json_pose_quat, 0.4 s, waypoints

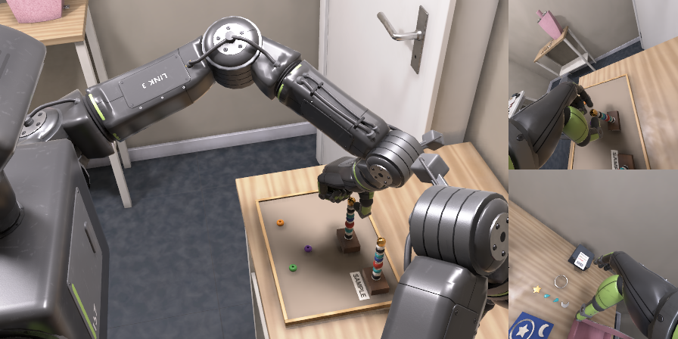R 573 -194 305, 0 0 -100, 100 0 0, 96, tips 15 -12 123, 21 106 124, 4 106 125, -13 107 122, -28 104 102. L 515 184 115, 0 0 -100, 38 -92 0, 11, tips 18 -28 106, 18 -66 107, 7 -43 74, -10 -40 66, -21 -39 59. Base. Camera 271 -485 853, 9 73 -67, 98 -17 -5
{"right": {"position": [0.573, -0.194, 0.305], "rotation": [0.001, -0.707, -0.707, 0.001], "gripper": 0.096, "thumb": [0.015, -0.012, 0.123], "index": [0.021, 0.106, 0.124], "middle": [0.004, 0.106, 0.125], "ring": [-0.013, 0.107, 0.122], "little": [-0.028, 0.104, 0.102]}, "left": {"position": [0.515, 0.184, 0.115], "rotation": [0.001, -0.981, -0.194, -0.001], "gripper": 0.011, "thumb": [0.018, -0.028, 0.106], "index": [0.018, -0.066, 0.107], "middle": [0.007, -0.043, 0.074], "ring": [-0.010, -0.040, 0.066], "little": [-0.021, -0.039, 0.059]}, "base": [0.000, 0.000, 0.000]}

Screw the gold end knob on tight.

{"right": {"position": [0.573, -0.194, 0.304]}, "left": {"position": [0.515, 0.183, 0.115], "rotation": [0.001, -0.981, -0.192, 0.000], "gripper": 0.004, "thumb": [0.018, -0.033, 0.106], "index": [0.019, -0.059, 0.108], "ring": [-0.010, -0.040, 0.065], "little": [-0.021, -0.039, 0.060]}}
